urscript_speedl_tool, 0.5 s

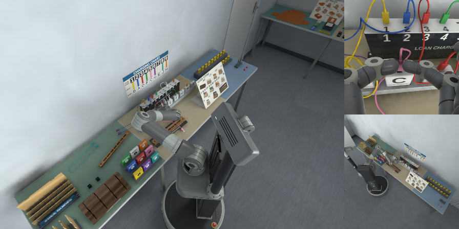R -138 1305 1179, -58 45 68, 75 -3 66, 5, tips 0 -17 159, 30 95 177, 0 11 161, -30 95 176. Base. Camera 1442, 0 76 65, 100 0 0

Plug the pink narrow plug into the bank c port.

speedl(in_tool([-0.013, -0.001, 0.008, 0.00, 0.00, 0.00]), a=5)
rq_move(255)
set_thumb([0.000, 0.002, 0.000])
set_index([0.000, 0.000, 0.000])
set_middle([0.000, -0.002, -0.002])
set_ring([0.000, 0.000, 0.000])
set_base([0.000, 0.000, 0.000])
